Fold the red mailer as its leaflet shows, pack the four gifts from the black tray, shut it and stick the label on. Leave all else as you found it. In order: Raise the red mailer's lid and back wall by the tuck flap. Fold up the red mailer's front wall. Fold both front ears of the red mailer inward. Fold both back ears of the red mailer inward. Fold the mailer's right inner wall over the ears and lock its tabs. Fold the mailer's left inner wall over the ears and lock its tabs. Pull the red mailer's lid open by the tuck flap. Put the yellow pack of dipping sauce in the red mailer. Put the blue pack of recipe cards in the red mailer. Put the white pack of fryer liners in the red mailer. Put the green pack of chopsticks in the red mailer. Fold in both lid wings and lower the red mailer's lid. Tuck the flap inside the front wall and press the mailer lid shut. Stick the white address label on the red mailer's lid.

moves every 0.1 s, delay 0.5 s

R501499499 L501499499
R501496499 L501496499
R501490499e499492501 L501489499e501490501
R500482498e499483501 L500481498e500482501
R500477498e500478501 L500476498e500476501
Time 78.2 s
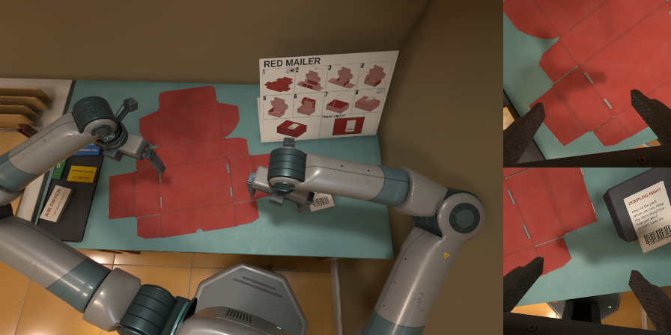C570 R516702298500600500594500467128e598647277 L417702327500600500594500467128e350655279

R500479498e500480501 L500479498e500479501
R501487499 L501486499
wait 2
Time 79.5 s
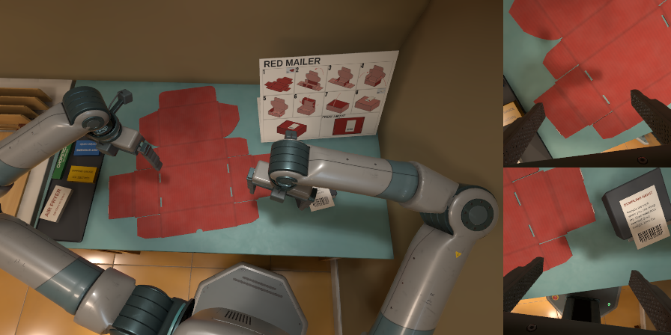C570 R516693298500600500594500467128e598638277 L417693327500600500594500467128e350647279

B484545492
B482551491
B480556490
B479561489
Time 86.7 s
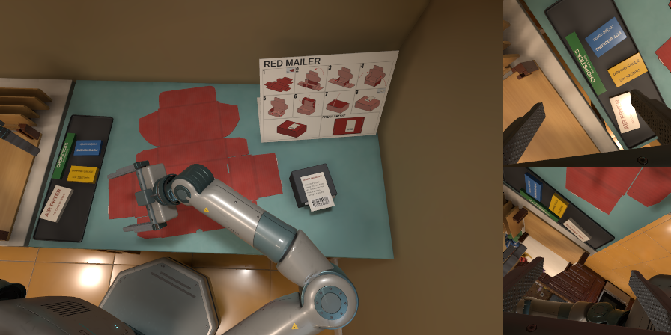C570 R416686293421561500531540414128e534652239 L328694341500600500590500456128e256647302

R549516505511489480500e504501493
R544512504509490482500e503500494
R538509504507492484500e502500496
R532506503505494486500e502500497
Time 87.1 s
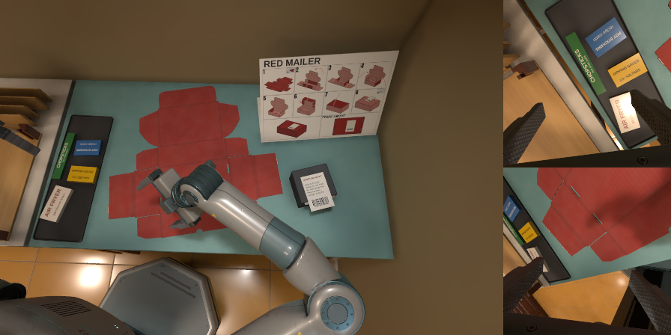C570 R436699294444583504562545435128e537653235 L328694341500600500590500456128e256647302

R526504502504495489500
R520503501503496492500
R513501500502498495500
R507500499501499497500
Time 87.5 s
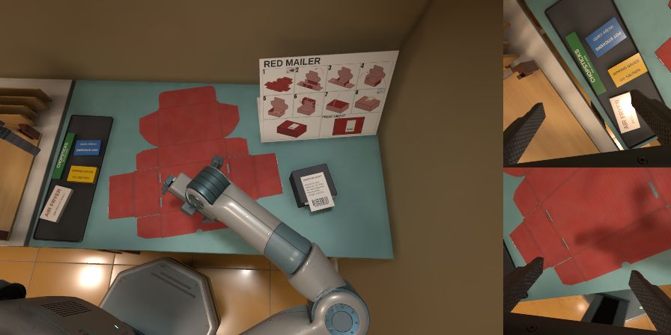C570 R453705296464593508579536451128e539653232 L328694341500600500590500456128e256647302

hold
hold
hold
hold
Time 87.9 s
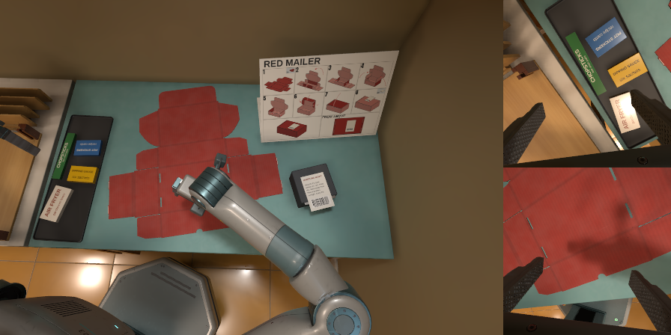C570 R462706297476596511586527457128e539653231 L328694341500600500590500456128e256647302

hold
R500499498
hold
R501498498
hold
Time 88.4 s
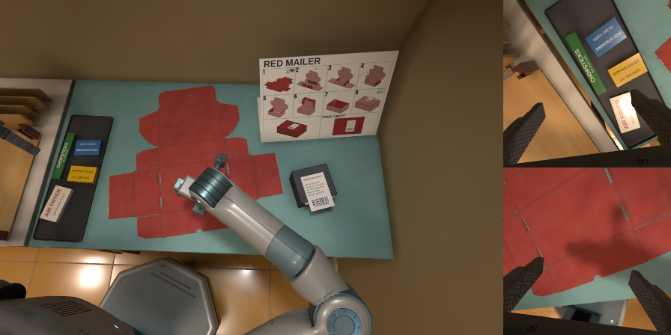C570 R463706297477597511587526458128e539653231 L328694341500600500590500456128e256647302

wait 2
L520494507500513500500e516487514
L541490514500526500500e533473526
L557487520500535500500e547462533
L561486521501537500500
R500500498 L561485521501538500500
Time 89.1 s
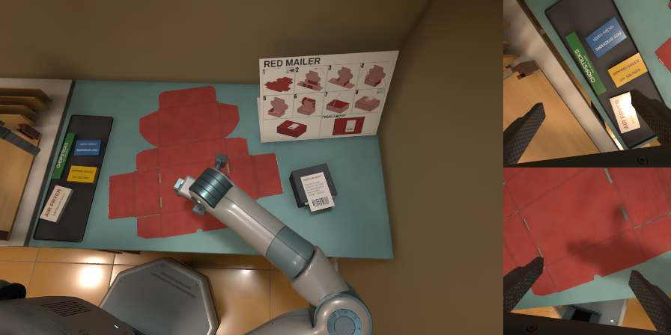C570 R463706297477597511587526458128e539652231 L328694341500600500590500456128e256647302

R499499498 L556486520501536500500
L540490514501525499500
hold
L505498501
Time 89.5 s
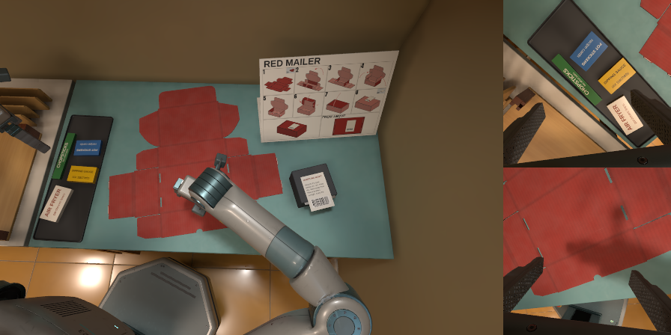C570 R463706297477597511587526458128e539652231 L344690347500600499569500427128e269636311

hold
L499499499500500500500
hold
hold
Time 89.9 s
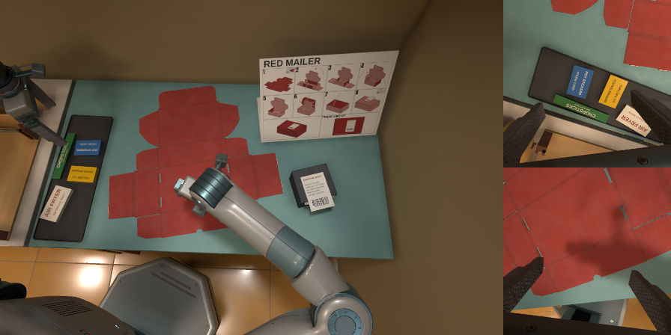C570 R463706297477597511587526458128e539652231 L359687353499600500542500409128e282630318

hold
L500499498
L500498497
L500498497
